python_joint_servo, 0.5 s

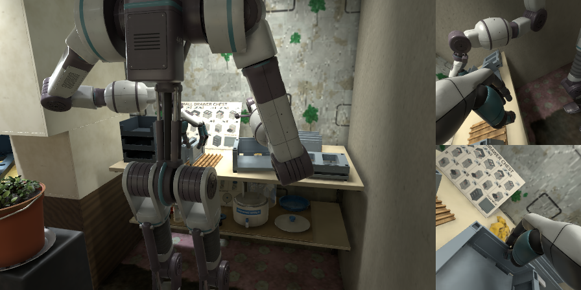R joints 12 19 -18 114 3 -68 10, 622 -174 870, 21 -13 -97, 96 22 18, 0, tips 22 50 152, 30 69 155, 7 70 155. L joints 38 57 -64 131 64 -53 -20, 364 79 898, 0 -1 -100, -13 99 -2, 27, tips 21 -34 153, 30 -81 154, 6 -82 154. Torso joints 569. Base. Camera -856 -376 1253, 93 26 -27, 26 -96 -3
right.servo_j([0.218, 0.331, -0.306, 1.992, 0.052, -1.189, 0.172])
right.gripper.move(0.000)
right.move_thumb(0.022, 0.050, 0.152)
right.move_index(0.030, 0.069, 0.155)
right.move_middle(0.007, 0.070, 0.155)
left.servo_j([0.670, 0.991, -1.116, 2.280, 1.112, -0.933, -0.346])
left.gripper.move(0.027)
left.move_thumb(0.021, -0.034, 0.153)
left.move_index(0.030, -0.081, 0.154)
left.move_middle(0.006, -0.082, 0.154)
torso.move(0.569)
base.move(0.000, 0.000, 0.000)

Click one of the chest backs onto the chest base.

right.servo_j([0.218, 0.332, -0.306, 1.993, 0.054, -1.191, 0.171])
right.move_thumb(0.022, 0.073, 0.142)
right.move_index(0.029, 0.052, 0.148)
right.move_middle(0.007, 0.061, 0.151)
left.move_index(0.030, -0.082, 0.154)
